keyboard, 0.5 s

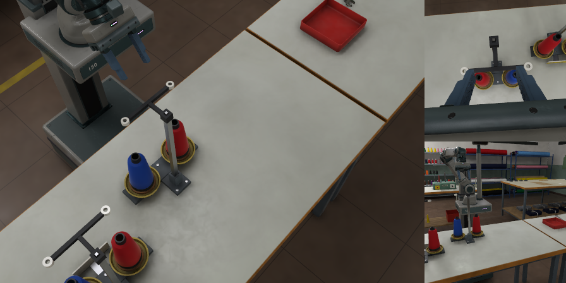R -174 797 674, 41 82 -40, -67 -2 -74, 59. Base. Camera 1264, 0 86 51, 100 0 0

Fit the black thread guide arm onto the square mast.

> a2 r3 w2
